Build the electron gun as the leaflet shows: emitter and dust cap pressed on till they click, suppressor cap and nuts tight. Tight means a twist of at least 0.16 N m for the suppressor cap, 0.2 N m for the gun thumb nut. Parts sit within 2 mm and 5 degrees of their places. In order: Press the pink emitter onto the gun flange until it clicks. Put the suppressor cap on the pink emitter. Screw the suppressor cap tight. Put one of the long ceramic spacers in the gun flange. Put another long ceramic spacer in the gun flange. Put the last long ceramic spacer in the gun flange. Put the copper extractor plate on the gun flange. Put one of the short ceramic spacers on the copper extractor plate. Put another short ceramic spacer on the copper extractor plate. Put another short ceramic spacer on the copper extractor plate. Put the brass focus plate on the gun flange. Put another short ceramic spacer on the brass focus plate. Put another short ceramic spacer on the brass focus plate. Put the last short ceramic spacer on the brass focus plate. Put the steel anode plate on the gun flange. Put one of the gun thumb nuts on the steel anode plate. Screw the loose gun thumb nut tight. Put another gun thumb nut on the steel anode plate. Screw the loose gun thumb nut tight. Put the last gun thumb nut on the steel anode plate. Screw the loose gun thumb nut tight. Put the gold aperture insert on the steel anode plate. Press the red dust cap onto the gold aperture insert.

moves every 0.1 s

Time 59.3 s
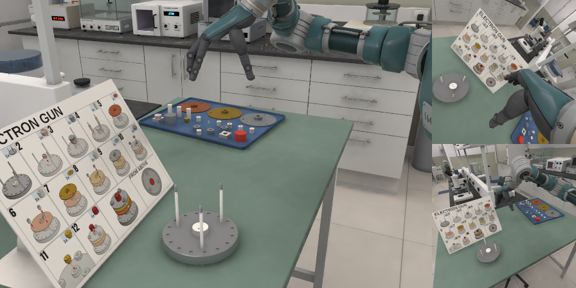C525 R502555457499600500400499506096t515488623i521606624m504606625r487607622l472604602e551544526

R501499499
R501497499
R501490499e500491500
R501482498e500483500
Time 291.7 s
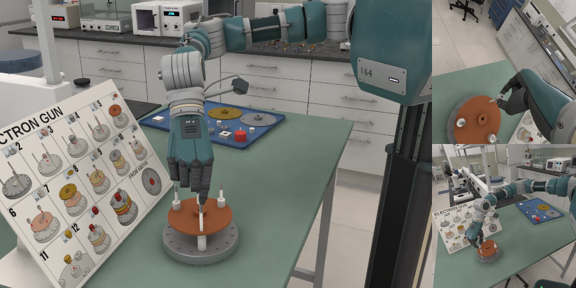C525 R491597409500600500513500401004t516533624i516558625m507545562r490543556l478542551e494547514

hold
hold
hold
R502499500
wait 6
R501501500
R501503500
R501505500
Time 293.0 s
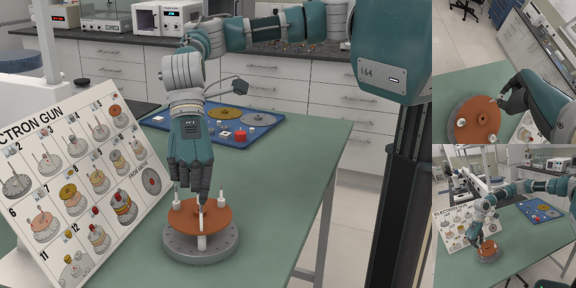C525 R491597409500600500514500401004t516533624i516558625m507545562r490543556l478542551e494547514

R501505500
R501505500
R501505500
R502504499
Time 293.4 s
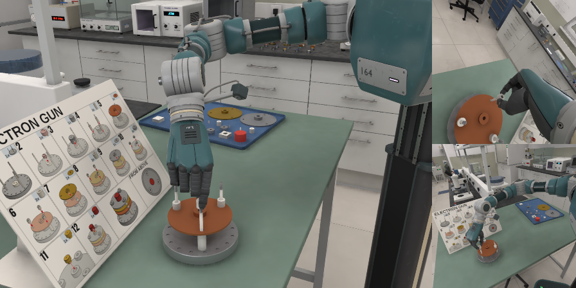C525 R491599409500600500514500401004t516533624i516558625m507545562r490543556l478542551e494548514

R502502499
hold
hold
R501509500
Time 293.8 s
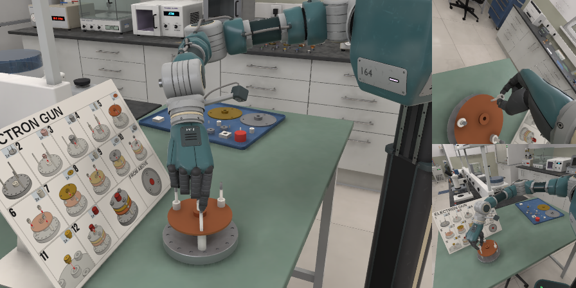C525 R491600409500600500514500401004t516533624i516558625m507545562r490543556l478542551e494549514

R501518500
R502522500e502510499
R502521500e502508500
R502516500e501505498
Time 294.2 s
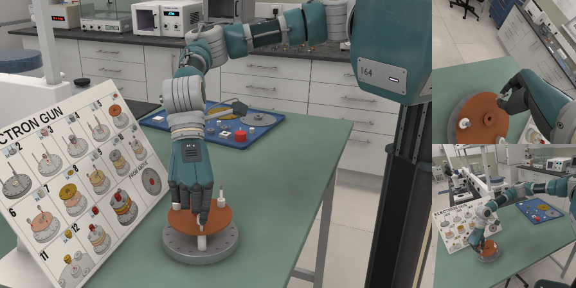C525 R491609409500600500514500401004t515533624i516558625m507545562r490543556l478542551e495552514

R501509500e501505499
R501504500
hold
R502501500
hold
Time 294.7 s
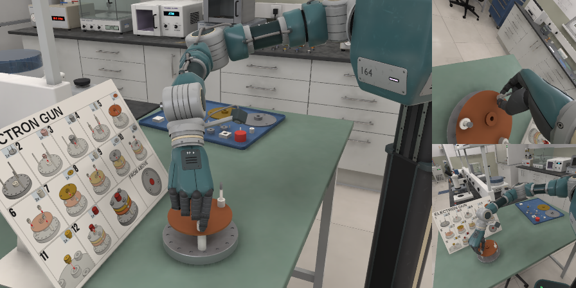C525 R491611409500600500514500401004t515533624i516558625m507546562r490543556l478542551e495553513

Rt501508498i501492497
Rt500503499i500497499
R502500500t500499500i500501500
Rt500499500i500501500
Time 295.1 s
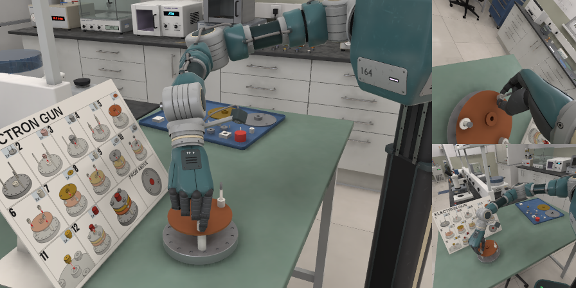C525 R491611409500600500514500401006t515532624i516559626m507546562r490543556l478542551e495553513

Rt500498500i500502500
Rt500498500i500502500
Rt500495500i499506500m500500502r500499501l500499501
Rt500496500m500498505r500499502l501497503
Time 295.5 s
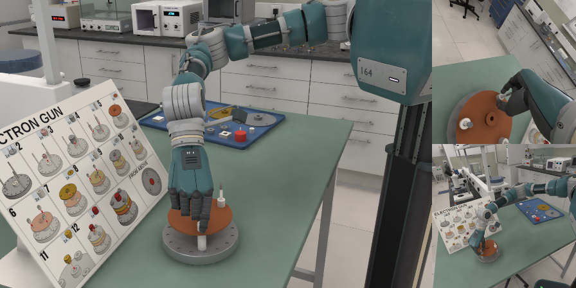C525 R491611409500600500514500401011t515528624i515563626m507546562r490542556l478541551e495553513

Rt500498500m499498510r500498506l500499504
R502496500m499497511r500499505l501498504
R502486500m499500512l501499505
R502473499m500502509r500500502l501499504
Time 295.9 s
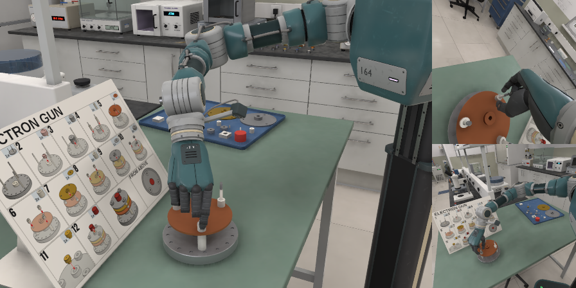C525 R491607409500600500514500401012t515527624i515567626m506543575r490541562l479539556e495552514

R502463499m500502505r500500502l500500503
R501463499m500500499r500500502
R501471499r500500502l500500502e498486500
R501482499r500500502e499490501
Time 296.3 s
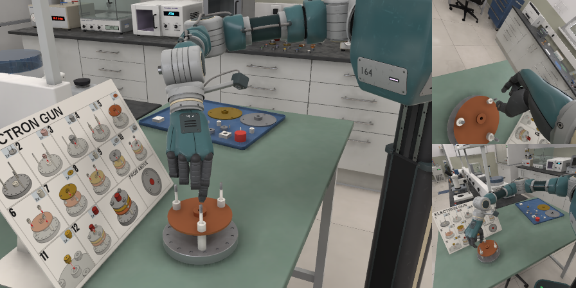C525 R491593409500600500513500401013t515527624i515566626m506543576r490541564l478539559e494546514

R502492500m500500498r500500502e499494499
hold
hold
R501499499
Rt500499501i500502500
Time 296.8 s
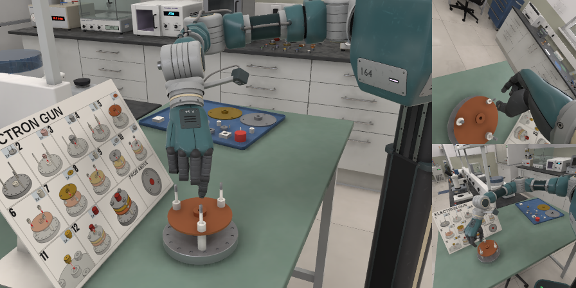C525 R491592409500600500513500401013t515527624i515566626m506544574r490541566l478539560e494544514

Rt499493502i499510502
Rt499480503i499523502
Rt500468500i500533499
Rt501468497i501530496
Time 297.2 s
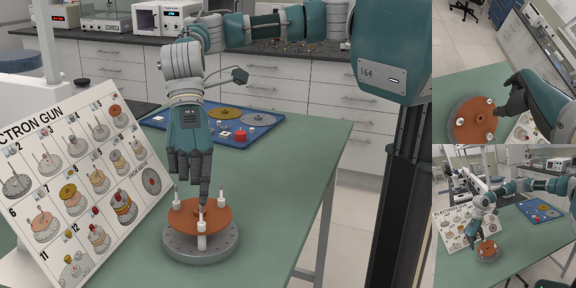C525 R491592409500600500513500401050t514503627i514593627m506544574r490541566l478539560e494544514

Ri501518496
hold
Rt500496499
hold
hold
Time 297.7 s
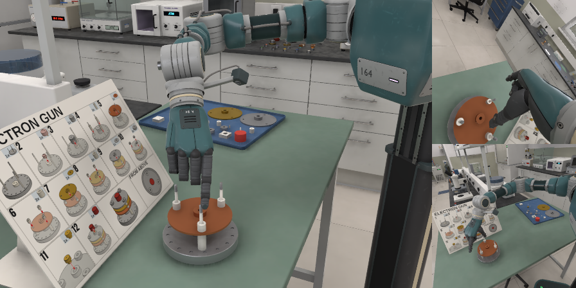C525 R491592409500600500513500401072t515488623i515605624m506544574r490541566l478539560e494544514

R502500507500501500500t500508502i500492502
R503500517t500512502i500486502
R504499532500502500500i500484498
R505499545500502500500t500509499i500488494
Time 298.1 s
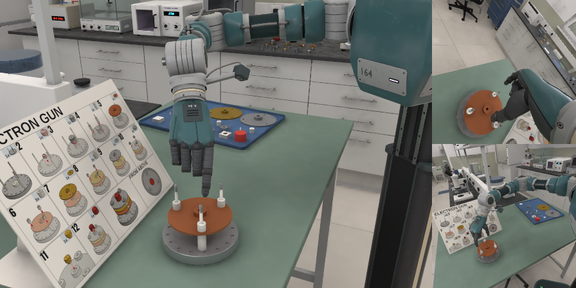C525 R492592419500600500511500401052t515499625i515589624m506544574r490541566l478539560e494544522

R505499552500502500500t500508495i500490487
R506500553500503500500t500509491i501489485e514497552
R506500553501503500500t500512484i501490489e518495553
R506500554501502500500t501510486i501495494e522495551
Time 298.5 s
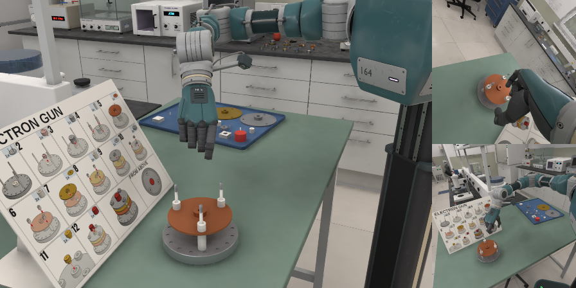C525 R494592443499600500507500400032t516513613i516576609m506544574r490541566l478539560e500543545

R506500554501502499500t501511490i500498498
R505500554501503499500t500504496i500497499
R505500554501503500500t500503499i500497500
R506500554500503500500i500499500
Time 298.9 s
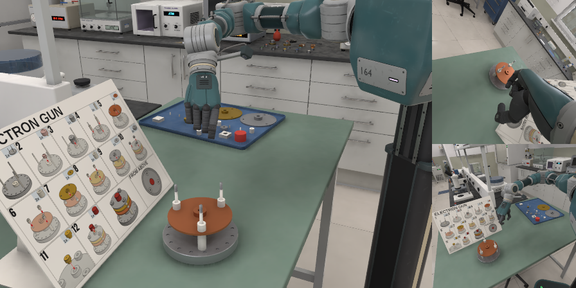C525 R496592467500600500503500400024t516519607i517573607m506544574r490541566l478539560e514541567

R506499553t500503499i500497499m500500498r500500499l501501498
R505499553501502500500t500500499i500499500m501500500r500499500l501500500
R505500554501503500500t500501499i500497499m500500499l500500499
R505500554501503500500t501500501i500501501m500500501r500500501l500500501
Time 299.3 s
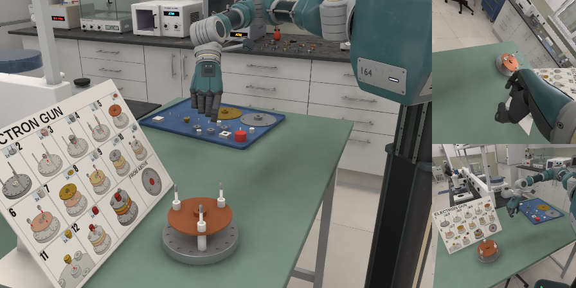C525 R498592491500600499499499400022t516521606i517571607m506544573r490540566l479539559e534536584

R505500554501503500500t500500501i500499500
R505500554501504499500t501501501i500502501
R505500554501508499500i500501500e551488518
R505499554500513500500e554491514
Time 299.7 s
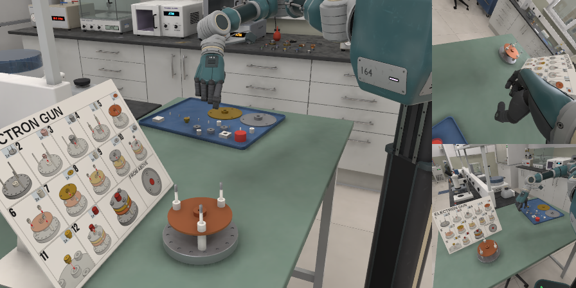C525 R500592515500600500489500401022t517521607i517572608m506544574r490540566l479539560e556530593

R506499554500515500500t500500499
R506500554501515500500
R505500553501515500500
R504500553501516500500
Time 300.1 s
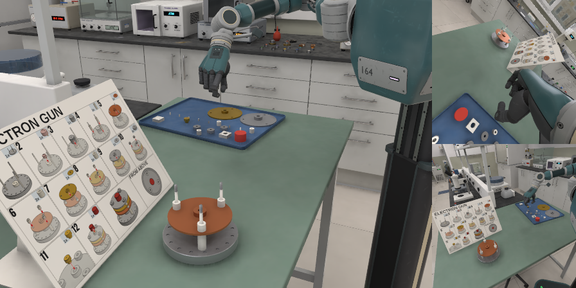C525 R503592539500600499466499406022t517521606i517572607m506544574r490540566l479539560e578526596

R504499554501516500500
R505499554501515500500
R505500554500515499500
R505500553500516499500
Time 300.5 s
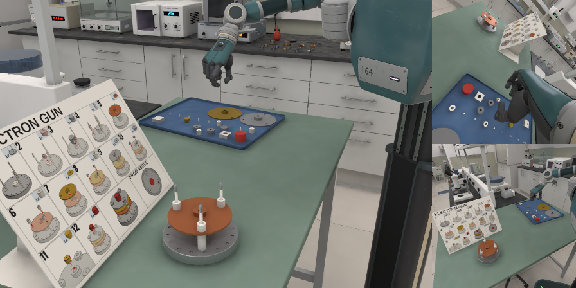C525 R505592563500600499445499417022t517521606i517572607m506544574r490540566l479539560e593525595

R504500553501516500500
R504500553501516500500
R504502549501517500500
R504505545501518500500
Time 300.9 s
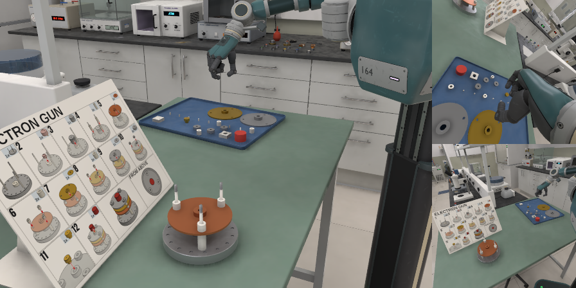C525 R507593586500600499425500433022t517521606i517572607m506544574r490540566l479539560e601525593

R503508540501517500500
R503513536501515500500
R503523535501509500500
R503534533
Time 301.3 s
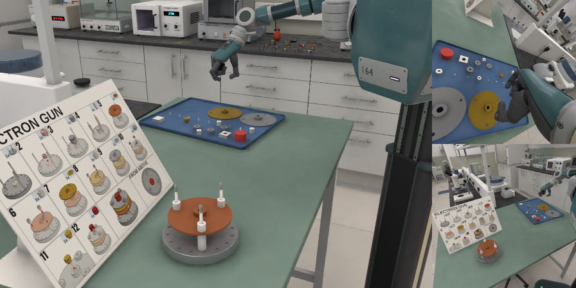C525 R508601603500600500415500448022t517521606i517572607m506544574r490540566l479539560e602528593

R501543521
R500546508
R500537500
R500524498
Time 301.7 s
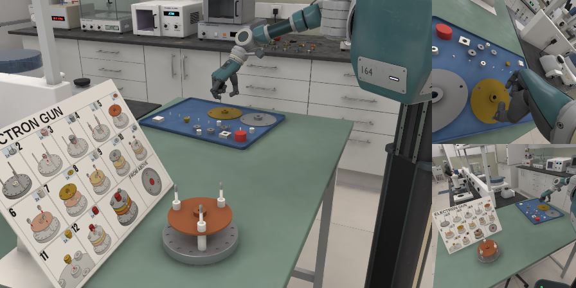C525 R508619607500600500415500447022t517521606i517572607m506544574r490540566l479539560e598538594

R500512498
hold
hold
R500499499
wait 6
R499500498
hold
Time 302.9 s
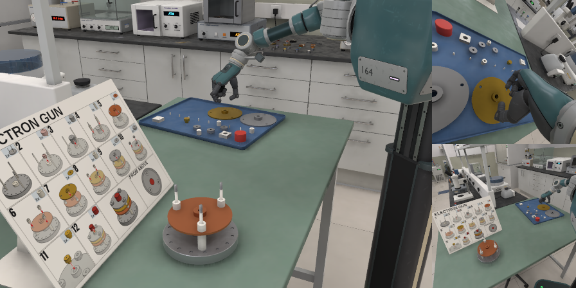C525 R508621607500600500415500447022t517521606i517572607m506544574r490540566l479539560e597540594

R499499498
R499499498
hold
R500501498
R500507498
R500514498
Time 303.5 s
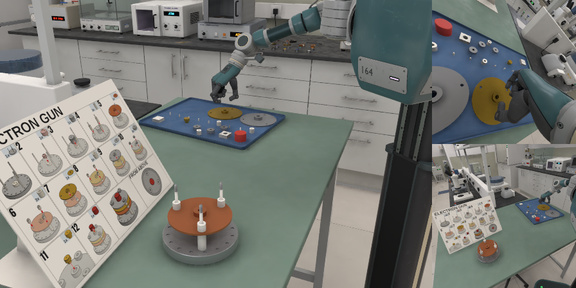C525 R508622607500600500415500447022t517521606i517572607m506544574r490540566l479539560e597540594

R499518498
R499519497
R500517497
R500514498
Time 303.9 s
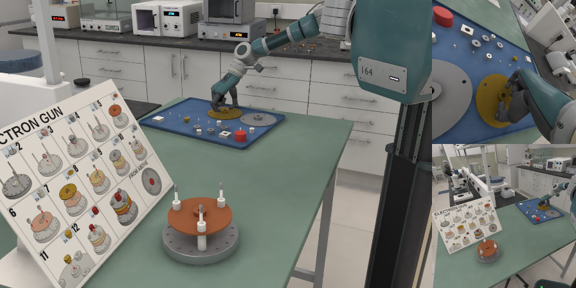C525 R508630606500600500415500447022t517521606i517572607m506544574r490540566l479539560e595545594

R500508498
hold
Rt500500501
Ri500501502
Rt500502501i500499502
R501503499t500505500i500496501
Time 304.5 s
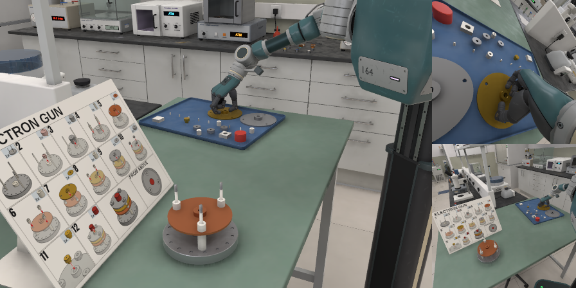C525 R508632606500600500415500448021t517522606i517571607m506544574r490540566l479539560e594546594

hold
Ri500496501
Ri501496501
R501503499t501502501
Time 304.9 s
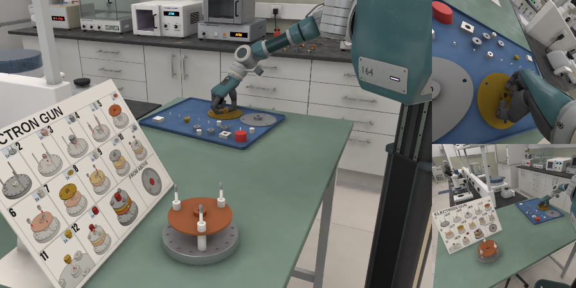C525 R508632606500600500415500448014t517526606i518566607m506544574r490540566l479539560e594546594

R501504499t500499501i500496501
Rt500497501i500496501
R501503499
Ri500496501
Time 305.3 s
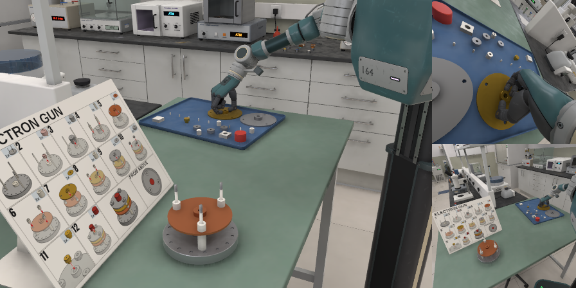C525 R507632606500600500415500447014t517524606i518563607m506544574r490540566l479539560e594546594

hold
Ri500496501
Ri500496501
Rt500503500i500499500
R503504500t501508498i501495497m500500497r500500497l500500498
Rt501513496i502491495l501500497
Ri502488494m500500497r500500497
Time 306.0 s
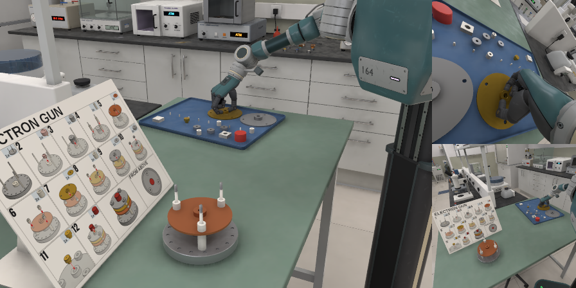C525 R508632606500600500415500447011t517527606i518563607m506544572r490540564l479539558e594546594

Rt501511496i502486494m500500497r500500497l501501497
Rm500500497r500500497
Rm500500497l500500498
Rm500500497r500500497l500500498
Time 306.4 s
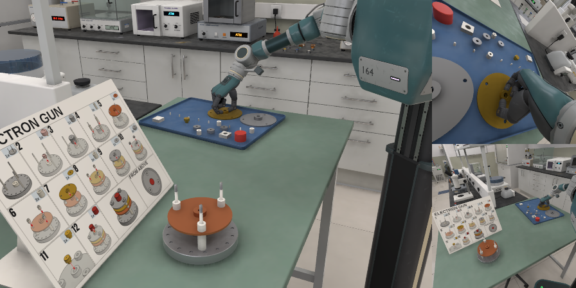C525 R508632606500600500415500447010t517528606i518563607m506544568r490540561l479540555e594546594

R499499499500500500500
R500497499m500500497r500501497l500501498
R500495499
R501490498i503485492m500500497r500501498l500501498
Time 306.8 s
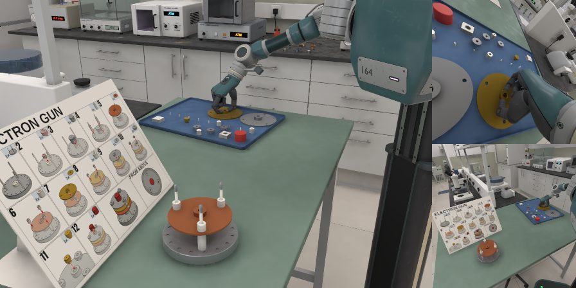C525 R508631606500600500415500447010t517528607i518562608m506544565r490541558l479541553e595546594

R501484498
R500475498
R500466498t500511494m500501499r499501499l500501499
R500461497
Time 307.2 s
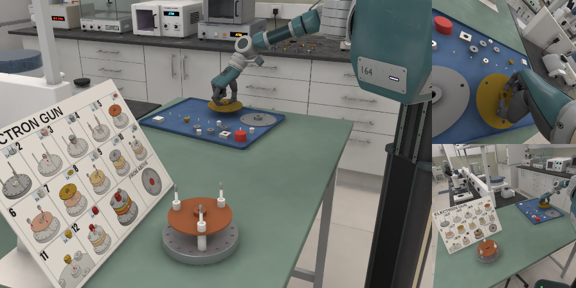C525 R508621606500600500415500447010t518528608i518562609m506544563r490542557l478541552e597540594

R499461497
R499463493
R498465487
R498469479
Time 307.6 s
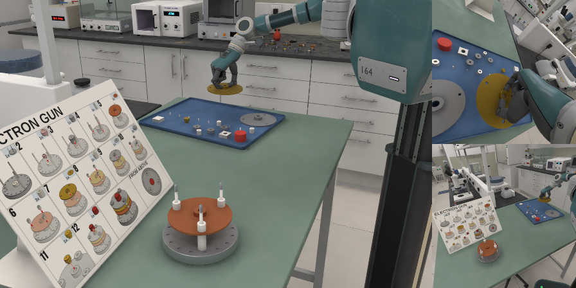C525 R508606604500600500415500447011t518528608i518562609m506545563r490542556l478542551e601533594

R497474473
R497481470500495500500
R497487468500489499500
R496492466500486499500
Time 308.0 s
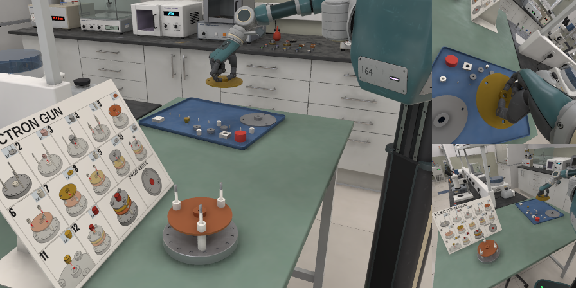C525 R507597591500600500419500441011t518528607i518562609m506545563r490542556l478542551e602528593

R496494463500485500500e488499503
R496497462499487500500e488498503
R497498462499490500500
R497498462500490500500
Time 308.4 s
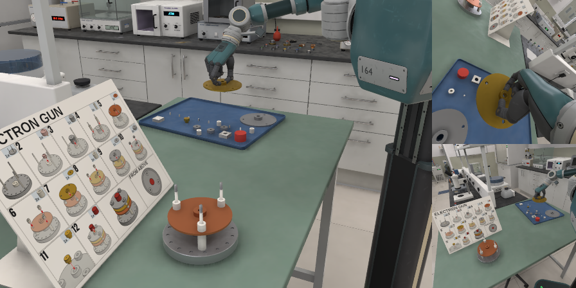C525 R505596576500600500432500426011t518528608i518562609m506545563r490542556l478542551e598526594

R497498461500490500500
R496499462500491500500
R496499462500490500500t499510494r500501499
R497499462500490500500
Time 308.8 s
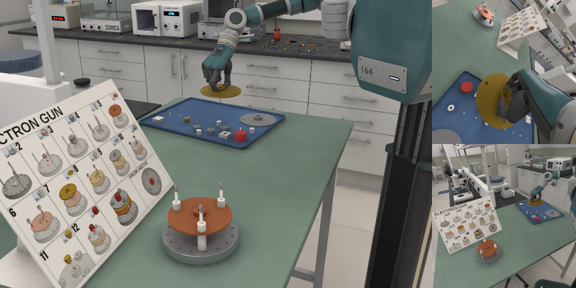C525 R503596559500600500444500417011t518528608i518562609m506545563r490542556l478542551e591526595

R497498462500491500500
R497498461499491500500
R497498461499490500500
R497499462500490500500
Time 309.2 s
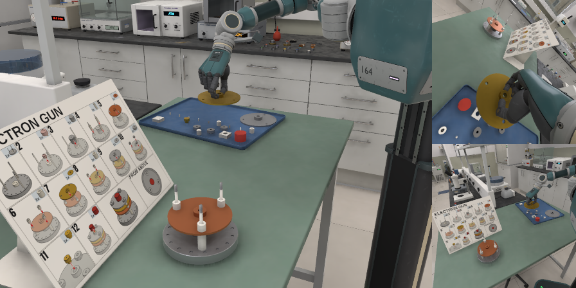C525 R502596543500600500457500410011t518528607i518562609m506545563r490543556l478542551e582526596

R497499462500490500500
R497498462500490500500
R497498462500491500500
R498498462499491500500
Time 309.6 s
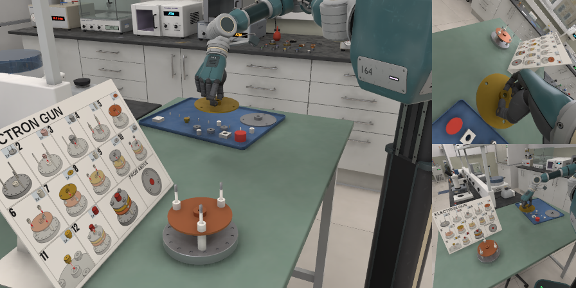C525 R500596527501600500471500404011t518528607i518562609m506545563r490543556l478542551e568527596

R498498462499490501500
R498498462500490501500
R498498462500491500500
R498498462500491500500
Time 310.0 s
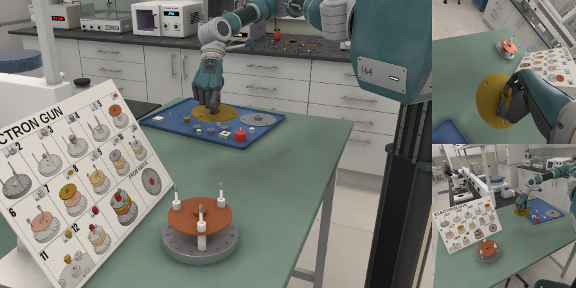C525 R498596510500600500485500401011t518528607i518562609m506545563r490543556l478542551e553530593

R498498463500490500500
R498498462500490500500
R498498462499491500500t498510494i503485491
R499498463499491500500
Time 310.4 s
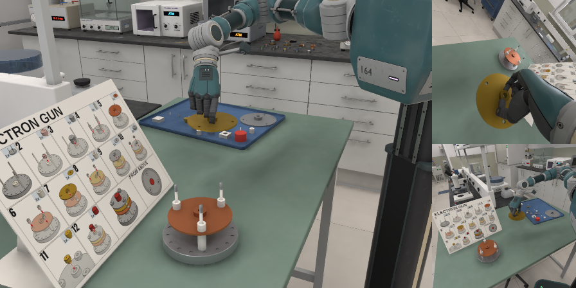C525 R497596494501600500500500400011t517528607i518562609m506545563r490543556l478542551e537535586

R499498463500490501500
R498498462500490501500
R498498462500490500500e467507473
R498498463500491500500e470504473
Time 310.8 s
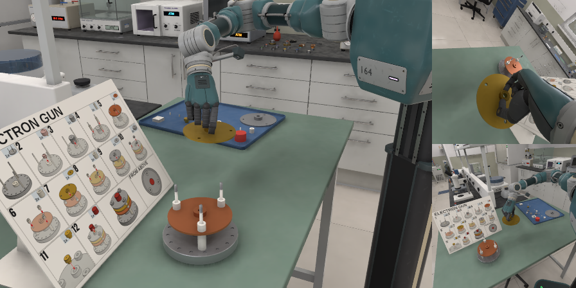C525 R495596478501600500515500401011t516528607i518562609m506545563r490543556l478542551e522540575

R499498463499491501500
R499498463499490501500
R499498463500490500500
R498497463500491500500
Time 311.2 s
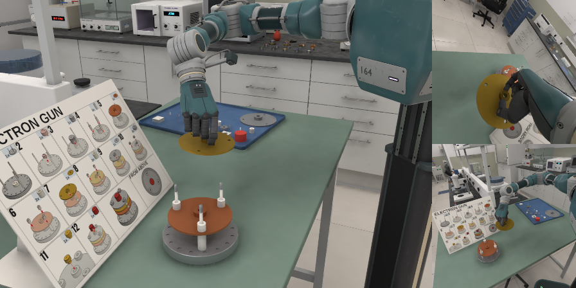C525 R494596462500600500530500404011t516528607i518562609m506545563r490543556l478542551e509542561

R498497465499491500500
R500498478
hold
R502498501500500501500
